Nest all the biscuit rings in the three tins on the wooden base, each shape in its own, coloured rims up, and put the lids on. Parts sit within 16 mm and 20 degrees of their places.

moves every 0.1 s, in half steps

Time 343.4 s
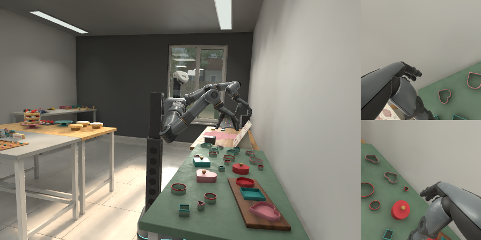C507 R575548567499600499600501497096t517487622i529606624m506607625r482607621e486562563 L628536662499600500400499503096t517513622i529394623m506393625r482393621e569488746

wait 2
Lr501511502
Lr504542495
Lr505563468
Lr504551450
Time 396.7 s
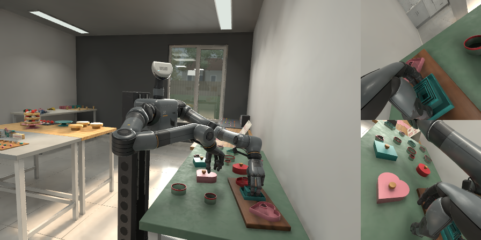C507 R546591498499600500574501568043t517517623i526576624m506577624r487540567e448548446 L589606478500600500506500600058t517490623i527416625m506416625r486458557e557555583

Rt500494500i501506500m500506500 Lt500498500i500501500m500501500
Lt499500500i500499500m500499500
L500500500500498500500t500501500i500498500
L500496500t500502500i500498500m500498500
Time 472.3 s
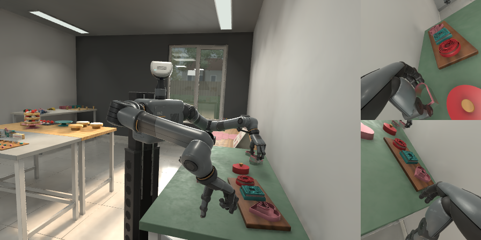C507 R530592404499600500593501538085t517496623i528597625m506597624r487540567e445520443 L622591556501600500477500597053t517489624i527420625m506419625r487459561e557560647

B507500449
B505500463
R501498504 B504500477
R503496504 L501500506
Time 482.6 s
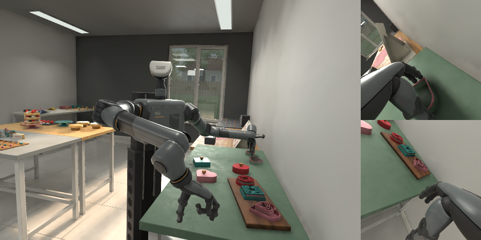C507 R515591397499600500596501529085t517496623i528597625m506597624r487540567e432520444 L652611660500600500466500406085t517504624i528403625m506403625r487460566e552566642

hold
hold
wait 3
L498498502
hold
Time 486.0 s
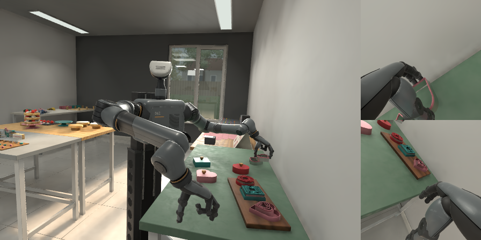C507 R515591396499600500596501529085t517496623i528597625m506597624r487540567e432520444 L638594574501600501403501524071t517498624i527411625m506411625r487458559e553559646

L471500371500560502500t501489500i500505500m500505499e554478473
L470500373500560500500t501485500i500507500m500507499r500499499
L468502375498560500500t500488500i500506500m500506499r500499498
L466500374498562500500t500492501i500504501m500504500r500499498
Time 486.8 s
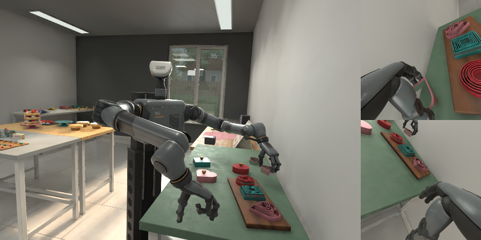C507 R515591397499600500596501529085t517496623i528597625m506597624r487540567e432520444 L622594516501600501465499594070t517497623i527411625m506411625r487458558e581554618

L456498377498560500500t500495501i500502500
L452500377498560502500t500496501m500502500r500500501
L450500378500560500500t500497500r500500502
L445498380500560500500t500494500m500503500
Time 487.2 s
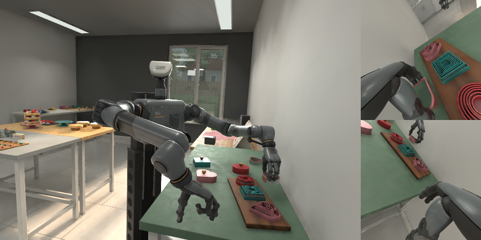C507 R515591397499600500596501529085t517496623i528597625m506597624r487540567e432520444 L613595493501600501505499600071t517498624i527411625m506410625r487459560e586557599

L441498383500558500500t500490500i500504500m500505499r500499500
L439500385498558500500r500499498
L436500387498560500500t501492501m500504500
L436500389500560500500t501494500i500502500m500503500r500500498
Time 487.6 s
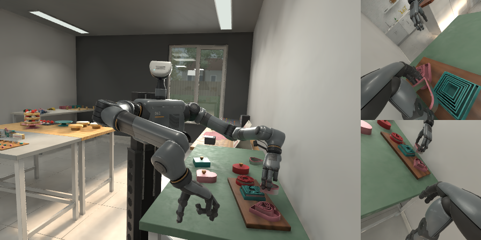C507 R515591396499600500596501529085t517496623i528597625m506597624r487540567e432520444 L600595467500600501548499588070t516497623i527411624m506411624r487458559e586556570

L438500391500556498500t501496500m500502500r500501500
L447502410498542498500r500501501
L460506434498526498500t500497500i500502500m500502500r500501502
R502498502 L482506469500512500500i500501500m500501500r500501503
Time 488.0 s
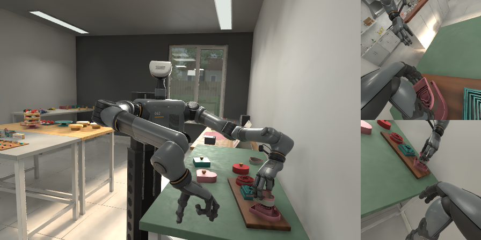C507 R515592396499600500596501529085t517496623i528597625m506597624r487540567e432520444 L588596447500600501574499567070t517498623i527411624m506411625r487459559e576549543

Lt500498500
Lr500500503
hold
Lr500500502
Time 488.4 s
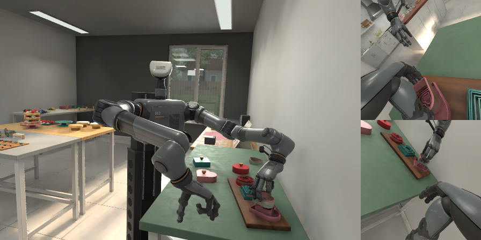C507 R516591397499600500596501529085t517496623i528597625m506597624r487540567e432520444 L588596446500600501575499566071t517498623i527411624m506410625r487459563e575548541

Lt500498501
R498500500 L498498498r500500502
L499498496
Lt500495500m500502500
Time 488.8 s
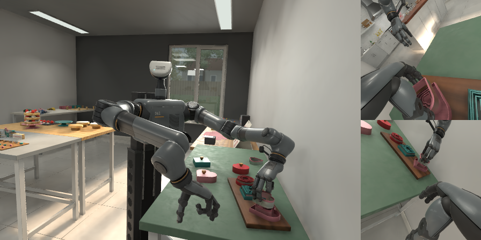C507 R515591396499600500596501529085t517496623i528597625m506597624r487540567e432520444 L587596446500600501575499566071t517499624i527411624m506410625r487459565e574548540

L500500500t500490501i500504501m500504500r500500498
Lt500486500i500506500m500506499r500500497
Lt500488500
L504502501498498498500i500506500r500500497
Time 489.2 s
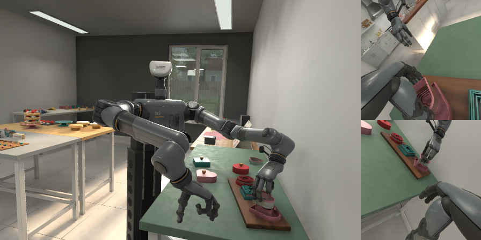C507 R515591396499600500596501529085t517496623i528597625m506597624r487540567e432520444 L587596445500600501575499566069t516497624i527411624m506411624r487459563e574548540

L508506501498496498500m500506500
L508508503t501492500i500504500m500504500r500500497
Lt501494500i500503500m500503500
L500508500t501496500i500502500r500499498
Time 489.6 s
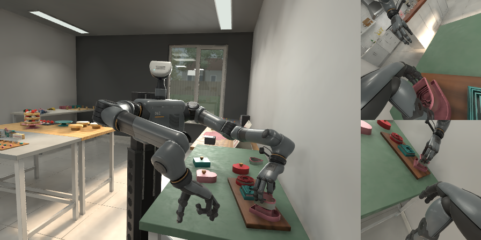C507 R515591396499600500596501529085t517496623i528597625m506597624r487540567e432520444 L589597446501600500574499567070t516497623i527411624m506411625r487459559e575548541

L500520500t501497500i500501500m500502500r500499500
L500530500r500500502
L500532500t500498500m500501500r500501503
L502528500r500501503
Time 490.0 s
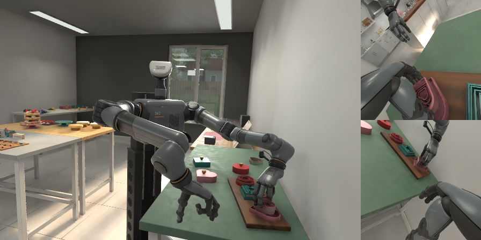C507 R515591396499600500596501529085t517496623i528597625m506597624r487540567e432520444 L589603446501600500574499567071t517498623i527411624m506410625r487459561e573550540

L500520500i500501501r500500503
L500510500
Lt500498501r500500502
Lt500497501i500501500
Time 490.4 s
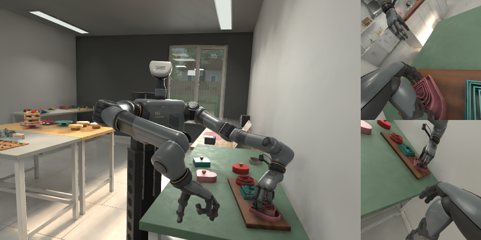C507 R515591396499600500596501529085t517496623i528597625m506597624r487540567e432520444 L589606446501600500574499567071t517499623i527411625m506410625r487459564e572551539

Lt500493501i500502500m500503500r500501500
Lt500489501i500504500m500505500r500500498
Lt500484500i500507500m500508499r500500497
Lt500483500i500508500r500500497
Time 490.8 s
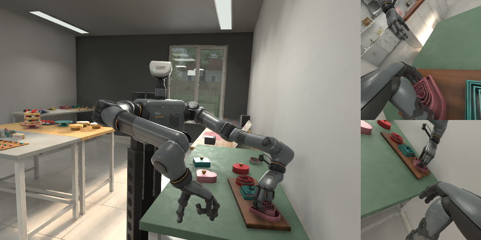C507 R515591396499600500596501529085t517496623i528597625m506597624r487540567e432520444 L589606446501600500574499567069t517497624i527411625m506411625r487459562e572551539

L501498504m500508499r500500497
Lt501485500
L500500502t501486500i500507500r500499497
Lt501487500i500506500m500507500
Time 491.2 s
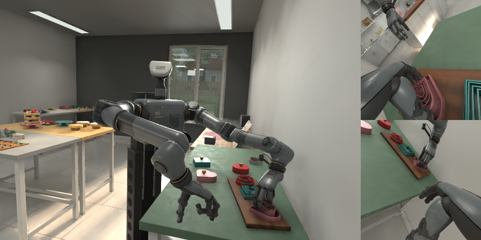C507 R515591396499600500596501529085t517496623i528597625m506597624r487540567e432520444 L589606446501600500574499567069t516496624i527412625m506411625r487459559e573551540

Lt502488500r500499498
Lt501491500i500504500m500505500
Lt500497500i500502500m500502500r500500501
L500500500498498500500t499500500i500499500m500499500
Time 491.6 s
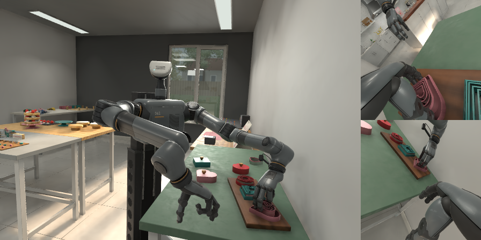C507 R515591396499600500596501529085t517496623i528597625m506597624r487540567e432520444 L589606446501600500574499567070t516497624i527411625m506411625r487458557e573551540

Lt499501500m500498500
L502496500500500500500t500501500i500498500
L500480500t500502500i500497500m500498499
L503464504500498500500t500505500i501493500m500493499r500501501
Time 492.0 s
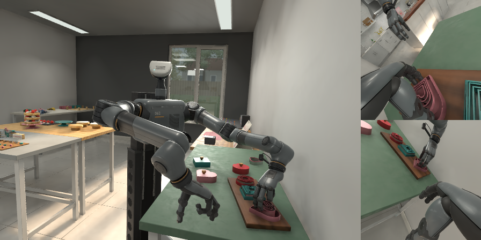C507 R515591396499600500596501529085t517496623i528597625m506597624r487540567e432520444 L589604446501600499573500568074t516499624i528409625m506409625r487458558e573551541

L524460535500484500500t501511499i501488500m500488500r500501504
L547468569500470500500t501510499i501489499m500488500r500501506
L564482593500454502500r500500506
L571494602500444502500m500497500r500500504e543526633
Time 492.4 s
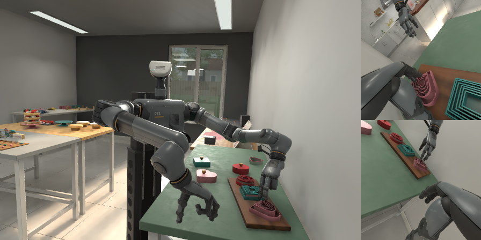C507 R515592396499600500596501529085t517496623i528597625m506597624r487540567e432520444 L598597458502600500557499582096t516511623i529398625m506396624r487460564e582556559

L569500604500440502500e531516633
L565498603500440502500r500500501e520508626
L557498604500442502500
R498500500 L554500608500442502500
